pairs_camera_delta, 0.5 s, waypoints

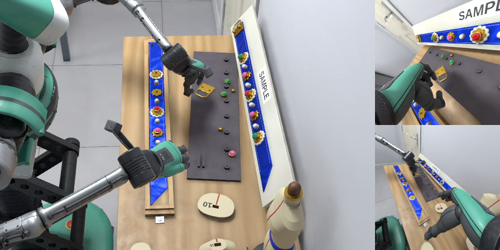R -75 93 1343, -25 38 89, 77 -49 42, 96, tips 15 -12 123, 21 106 124, 4 106 125, -13 107 122, -28 104 102. L 22 -112 1838, -3 70 71, -50 61 -62, 18, tips 16 -23 107, 17 -70 107, 7 -43 74, -10 -40 66, -21 -39 60. Base. Camera 1305, 2 -70 -71

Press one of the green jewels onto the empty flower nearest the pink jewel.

R: position x=+0 y=+1 z=+0 rotation rx=+0.0 ry=-0.1 rz=+0.0 thumb thumb_x=+0 thumb_y=+0 thumb_z=+0 | L: position x=+91 y=-19 z=+39 rotation rx=+0.0 ry=+3.0 rz=+2.4 grip=+1 thumb thumb_x=+0 thumb_y=+0 thumb_z=+0 index index_x=+0 index_y=+0 index_z=+0 middle middle_x=+0 middle_y=+0 middle_z=-1 ring ring_x=+0 ring_y=+0 ring_z=+0 little little_x=+0 little_y=+0 little_z=+0 | base forward=+0 left=+0 turn_left=+0.0
